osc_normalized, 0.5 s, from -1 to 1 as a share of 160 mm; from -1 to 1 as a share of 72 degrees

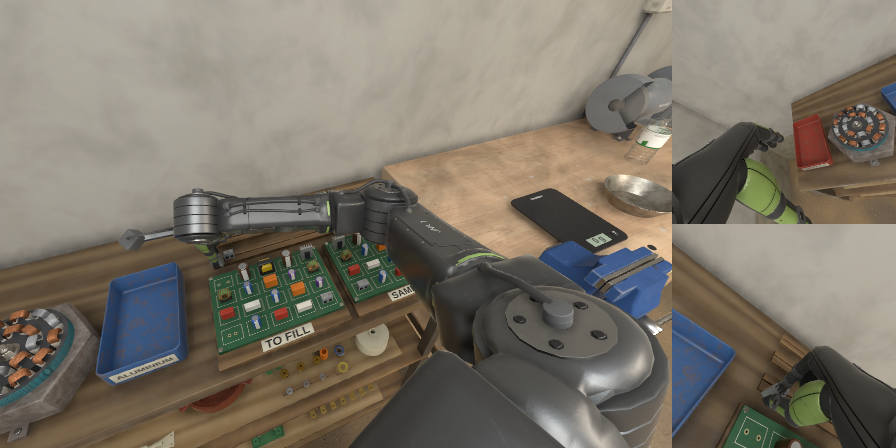R 572 -138 57, 3 0 -100, 94 -33 3, 0, tips 21 39 124, 15 59 126, 7 45 62, -10 43 56, -22 41 50. L 462 372 329, 0 0 -100, -100 0 0, 96, tips 15 12 123, 21 -106 124, 4 -106 125, -13 -107 122, -28 -104 102. Base. Head -42 43. Camera 85 -53 546, 54 -48 -69, -66 -75 0

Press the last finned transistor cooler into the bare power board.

[0.002, -0.010, -0.007, -0.008, 0.007, 0.114, 1.00, -0.010, -0.014, 0.007, 0.001, 0.006, 0.001, 0.000, 0.000, 0.000, 0.000, 0.000, 0.000, 0.000, 0.000, 0.000, 0.000, 0.000, 0.000, 0.000, 0.000, 0.000, -1.00, 0.000, 0.000, 0.000, 0.000, 0.000, 0.000, 0.000, 0.000, 0.000, 0.000, 0.000, 0.000, 0.000, 0.000, 0.000, 0.000, 0.000, 0.000, 0.000, 0.000]
